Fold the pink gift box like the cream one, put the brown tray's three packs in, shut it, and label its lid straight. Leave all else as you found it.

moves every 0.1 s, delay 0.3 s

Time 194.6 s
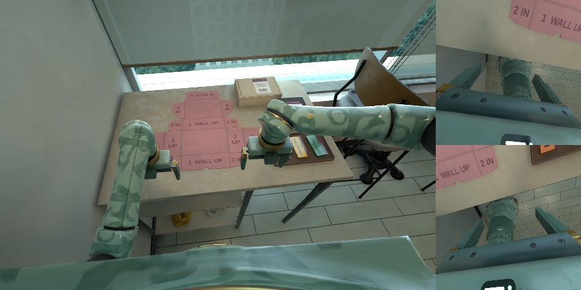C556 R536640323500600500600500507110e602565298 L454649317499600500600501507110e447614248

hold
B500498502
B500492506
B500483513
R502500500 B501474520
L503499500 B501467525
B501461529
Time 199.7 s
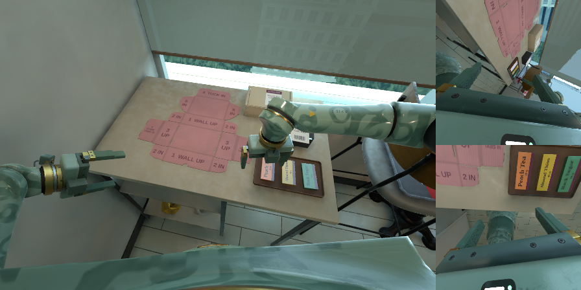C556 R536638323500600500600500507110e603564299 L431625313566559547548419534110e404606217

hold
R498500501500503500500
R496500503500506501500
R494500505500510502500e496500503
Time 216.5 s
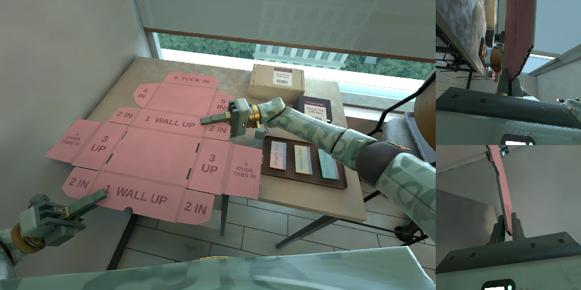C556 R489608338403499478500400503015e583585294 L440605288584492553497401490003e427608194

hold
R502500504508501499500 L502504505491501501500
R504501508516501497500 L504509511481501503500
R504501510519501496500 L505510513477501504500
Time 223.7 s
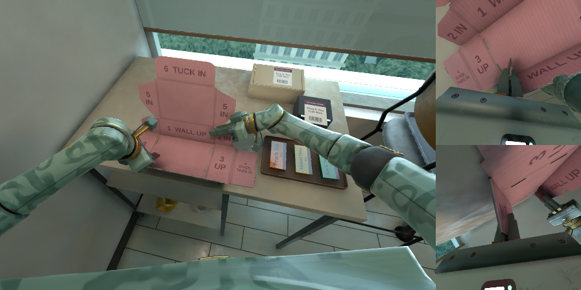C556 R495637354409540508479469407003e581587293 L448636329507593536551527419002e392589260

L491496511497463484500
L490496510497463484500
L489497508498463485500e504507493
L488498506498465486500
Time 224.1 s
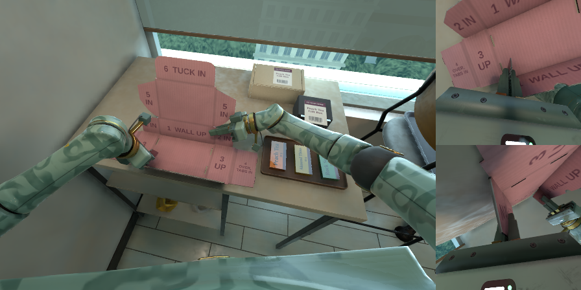C556 R495637354409540508479469407003e581587293 L446635331507593536575518437002e392590259

L489499504498468487518
L494499502499479491500
L497497500500489496500
L497485494500495498500
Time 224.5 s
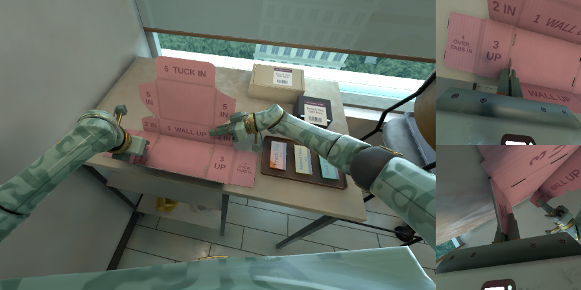C556 R495637355409540508478469407003e581588293 L440635334508593536598499482002e393592257

L496472489
L496466486500498499500
L496467487
L498479491
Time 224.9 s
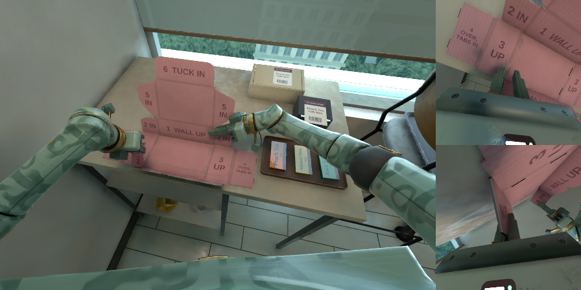C556 R494637354409540507479469407003e581587293 L439631333508593536600492498020e392592256

hold
hold
hold
L493505520503506495495
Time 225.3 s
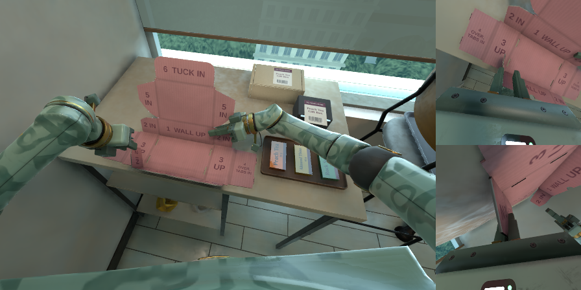C556 R494637354409540507479469407003e581588293 L437620329508593537600491500020e387586256

L487510540506513491490
L484513548508517489500
L485512548508517489497
L485512547508517489500e517506518
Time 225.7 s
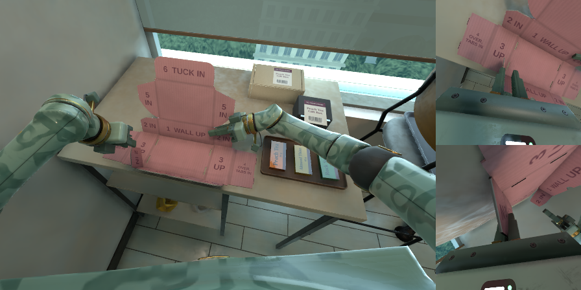C556 R494637354409540507479469407003e581588294 L435621334515591538599487494010e387587256

L485512546508517489495e522504526
L487513544508515490500
L490514540507512492500
L496518532505508495500
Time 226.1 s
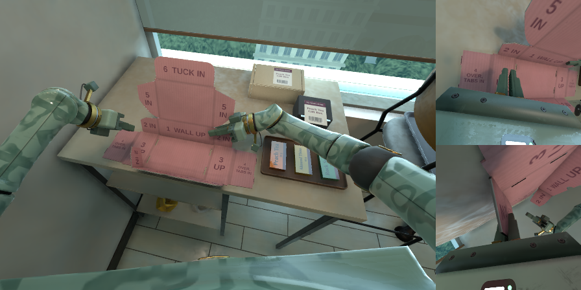C556 R494637354409540507479469407003e581588293 L430626352536584540592475470005e392588260

L503520523503504497500
L509518513
L513514505
L514506493500499502500
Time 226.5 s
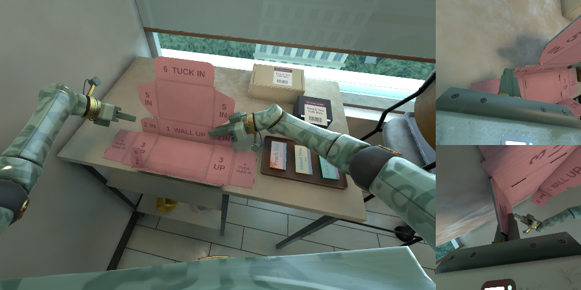C556 R494637354409540507479469407003e581587293 L426634369554575538581467451000e403586275

L515499482499499503500
L515495474497499504500
L518495472496499505500
L520496474495497507500
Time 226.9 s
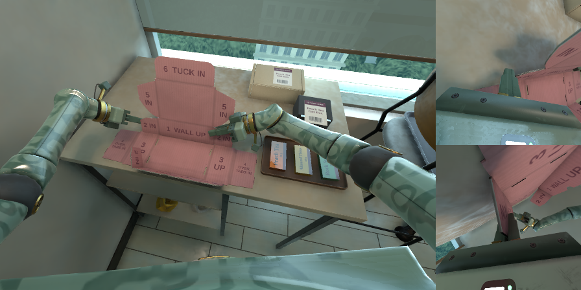C556 R495637354409540507479468407003e581587293 L430638369553575539581468451000e408587278

L517494476494496509500
L519495480494495510500
L521496486495493511500
L525498492495492511500
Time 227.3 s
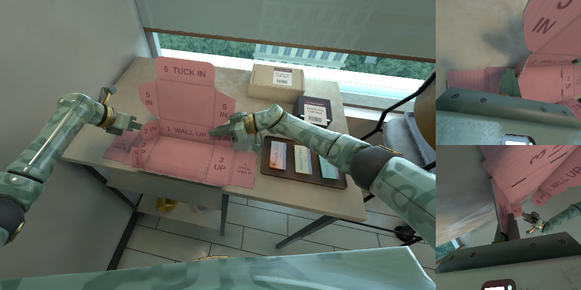C556 R494637354409540507479468407003e581587293 L436636360545581537585473455000e401591268

L527499497495493511500
L527501501495493511500
L525501504495492510500
L516501504497495506500
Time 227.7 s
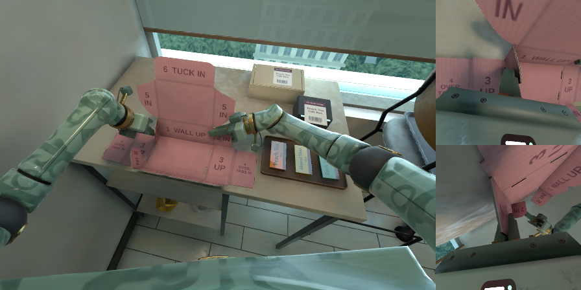C556 R494637354409540507480469407003e581588293 L446635353525591533593486467000e402591269

hold
hold
hold
hold
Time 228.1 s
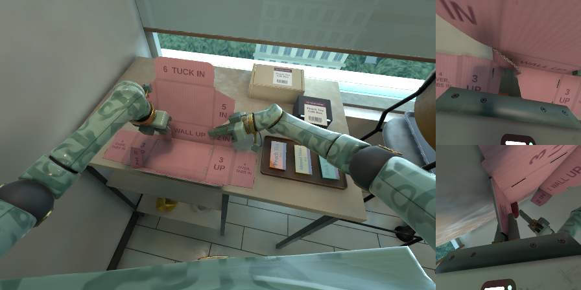C556 R494637354409540507479468407003e580587293 L454635355512595530597496476000e411591276

L499497499500499499500
L491483492501493495500
L482468486502487491500
R500500499503500500500 L475463484501483490500
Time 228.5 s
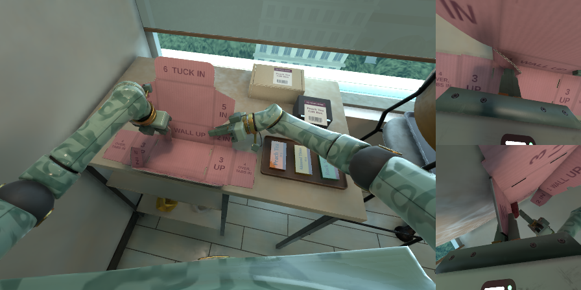C556 R494637354409540507479468407003e581587293 L454635355512595530597495476000e412591277

R500499499505500500500 L472466486499483490500
R500499497508500501500 L466473490496484491500
R501498496511501501500 L460478494493484493500e478487492
R501497495513501502500 L455482497491483493500
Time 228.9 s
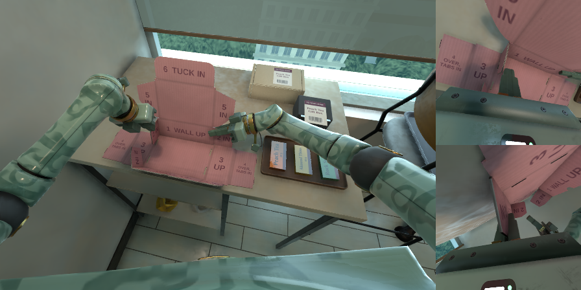C556 R494637354409540508479470407003e581588293 L447623350517592535599484494000e403590271

R501497494513500502500 L453487498491483494500
R503496495512500504500 L451492500491481494500
R504496495510500506500 L452496503492478494500
R504495497507500508500 L453502505493475494500
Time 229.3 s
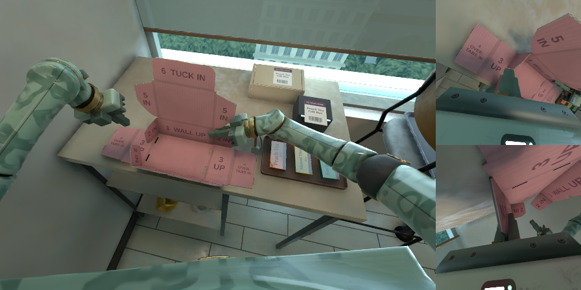C556 R494636352408537514479484404003e585590290 L429614347519593530594474520000e393584267

R505496498505500509500 L454507506494474495500
R505497499503501509500 L462514505495478496500
R504498499502501507500 L473522504497483496500e503506498
R503500499 L486531502498491497500e507513497
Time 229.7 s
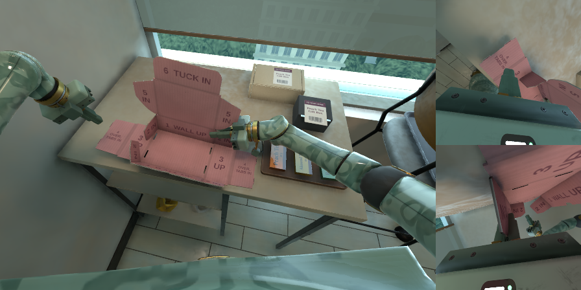C556 R495634351406530518479494402003e587593285 L411613348519595526582470549000e386578266

R502501499 L497536501499497497500e510515498
R502501499501500502500 L503536500499501496500
L506532499499502495500
R501502499501500501500 L511519497499503492500
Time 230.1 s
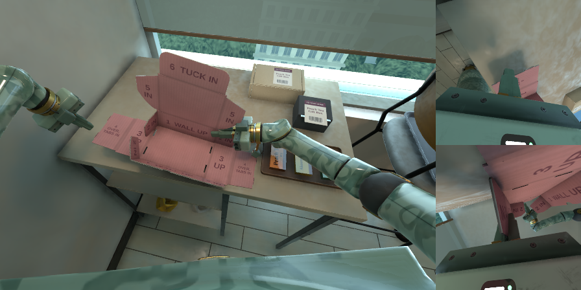C556 R497632351404522519479494402003e587596283 L399624350519595525565469570000e387579265

L517505496499504489500
R500503500501500499500 L520493496500503490500
R499504500500500497500 L522486495501501494500
R497504500500500496500 L526482494502498496500
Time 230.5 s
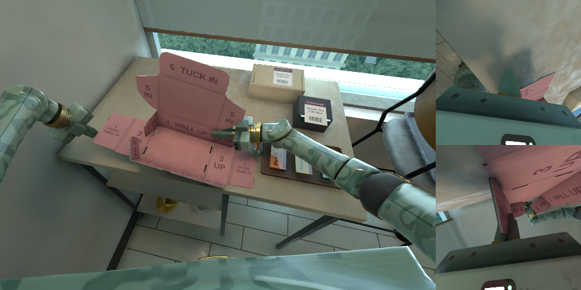C556 R497632350404522519479494402003e587596283 L402635349530593522563463568000e391584265

R496504500500500496500 L526481493503494497500
R496504500499500495500 L524483491503491497500
R496504501499500495500 L523486488502489496526
R496504501500501495500 L520490485500487494500
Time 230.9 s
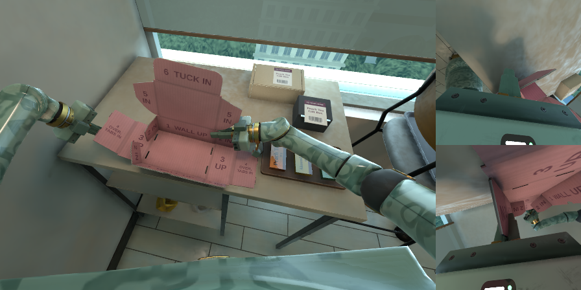C556 R496634350406528518479494402003e587594284 L410630347538590523560457567000e390585262

R497503500501501495500 L516495481499486493540
R498502500500500495500 L513499477499485493530
R498501500500500495500 L512502475500485494531e495507469
R498501501500500496500 L511505475501486497500
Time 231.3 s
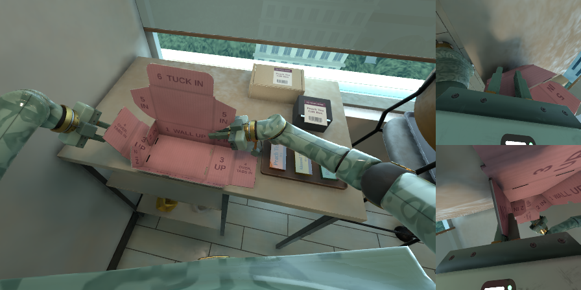C556 R494635351408535518479494402003e587592287 L420624342538587532546452575026e386587254

R499501500500500496500 L512506475503487501525
R499500501 L513508475504489506500
L512508477505490508500
R500500500500500497500 L508505486504494505500
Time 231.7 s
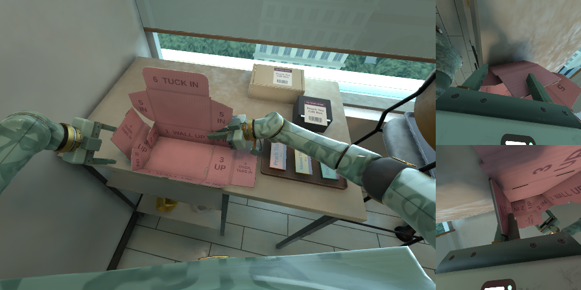C556 R494636351410540517479494402003e587590288 L425625332537584541524449583083e384589242

hold
hold
hold
hold
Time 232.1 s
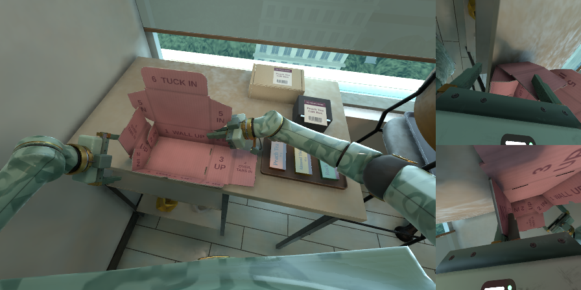C556 R493635351411541517479494402003e587589289 L430628324523583551517445582108e385592232

R500502500501501498500 L510500497500494503500
R500502500502501498500 L520500496500488506500
L523499498502487507500
R500502500502500498500 L519498501504490506489
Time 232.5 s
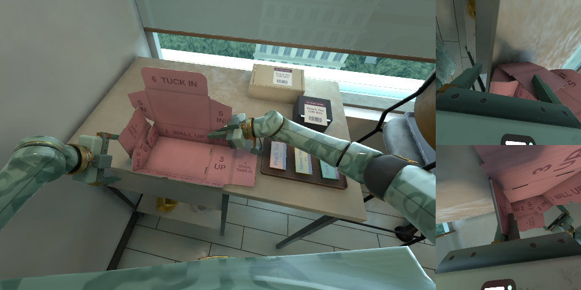C556 R493635351411542517479495402003e588589289 L430628323522583551516445582108e385592232

L514498508507495503500
L510498514510499500491
L508498517511502499500
L507498517511503499493
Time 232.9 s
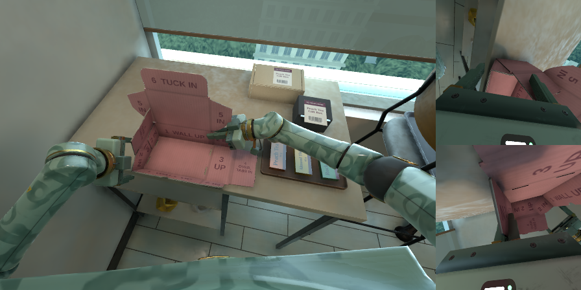C556 R493636351411541518479497402003e588590289 L438627323506582557507443582096e395601234

L507498516511506499500
L508499514508509499500
L508500509503516499500
L508500504498523501500
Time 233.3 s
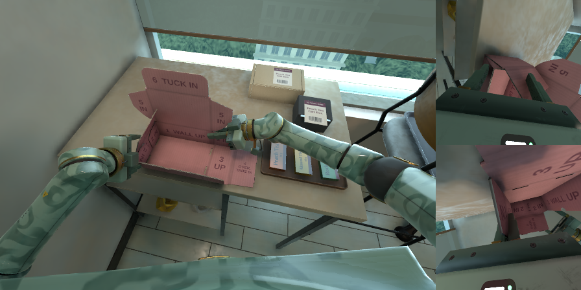C556 R494636351411541519478498403003e588590288 L441627330508572569508431572081e398603234

L508501501495527502500
L507502500493527503496
L506503500490524506500
L505505500487520509493
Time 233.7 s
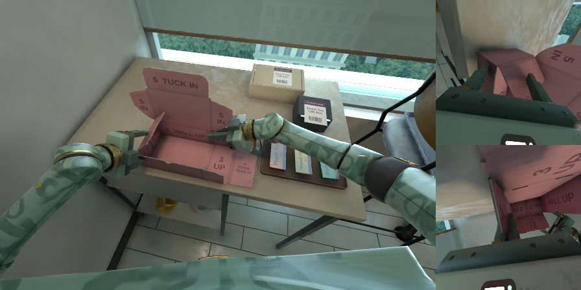C556 R494636351411541520477498403003e588590288 L445627333525571566526430566081e392598237

L505506500485517511500
L505507499483515513497
L503507500484510515500
L501506500486506514507
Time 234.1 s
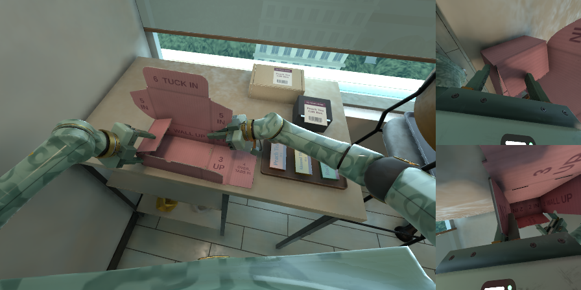C556 R494636351411542520477498403003e588590288 L447628333535583543553445564075e386589248

L498507500490506511500
L495507499493507507514
L493506498497509504500
L492506498500511501503
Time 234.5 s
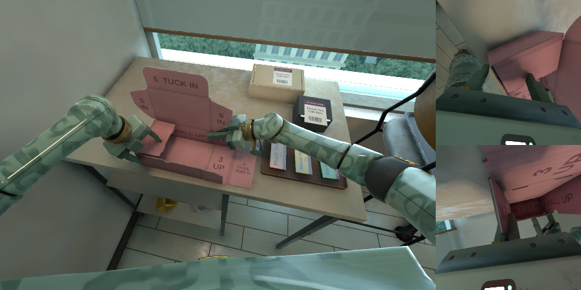C556 R494636351411542520477498403003e588590288 L447631333521596519570471565079e391585264

L492506500501513499500
L494504503501515498496
L496504506501518498500
L498503508501520498488
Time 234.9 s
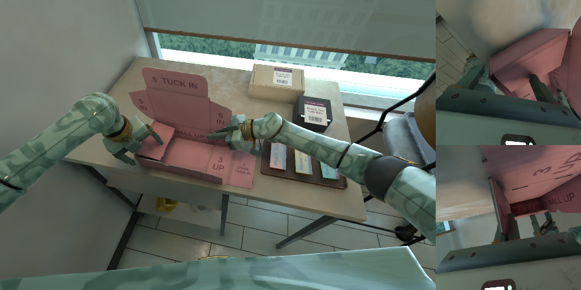C556 R493636351411542519478497403003e588589289 L445634332520597513580476555097e392584267

L501503510501522498500
L502502510501521499500
L503502507501513499500
hold
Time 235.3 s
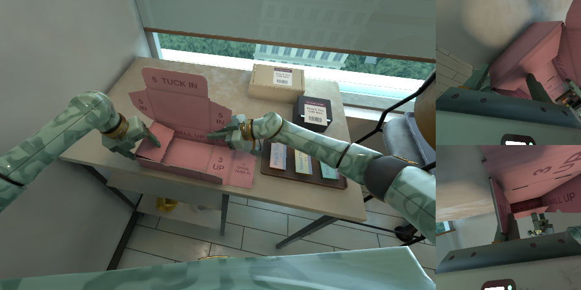C556 R493636351411542519478497403003e588589289 L444635334526596509590473534081e393584267

hold
L500500499500500501500
hold
hold
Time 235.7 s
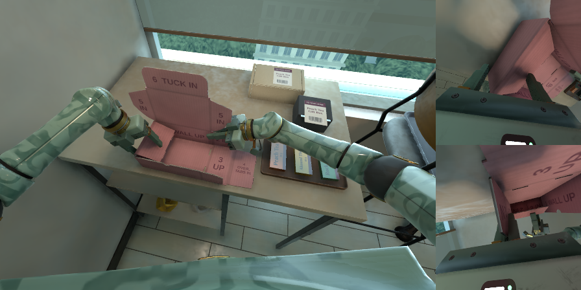C556 R493636351411542519478497403003e588589289 L444636337529596505594470515081e396584270

L502504504500508503485
L505507508500516506474
L506508509500517509500
L505508507500513511491
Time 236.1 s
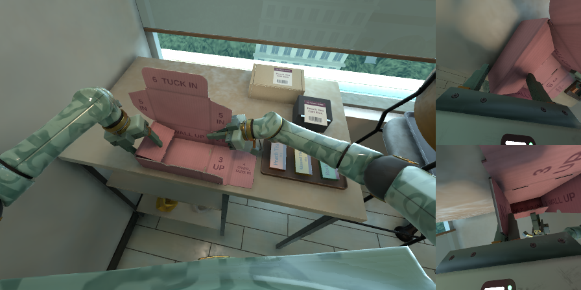C556 R493636351411542519478497403003e588589289 L444636337528596504595471514081e396584271

L503509506501509514500
L504509505501507514491
L502510505501506510500
L503510505502506505490
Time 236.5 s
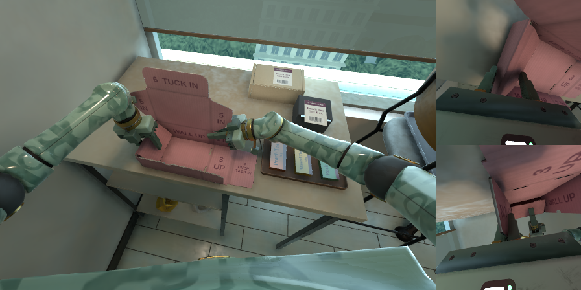C556 R494636351412542519478498403003e588589289 L446639341515599499599485492047e403584277

L501509505505506501490
L503507505509504498492
L501504506514502496500
L501503506517500495490
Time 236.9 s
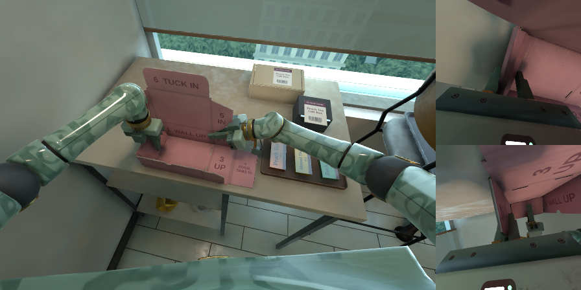C556 R494636351412542520477498403003e588589289 L445642343500600500598500482032e408583282

L499502507519499495490
L499502507520499495490
L498501507520499495500
L498501506518499496490
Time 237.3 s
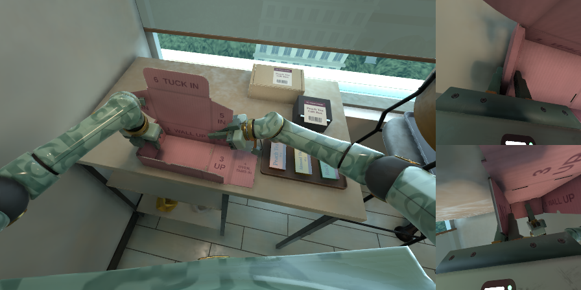C556 R494636351412542520477498403003e588589289 L445643345504598520598500478024e403586276

L499501504512499497500
L501501502506498499493
hold
hold
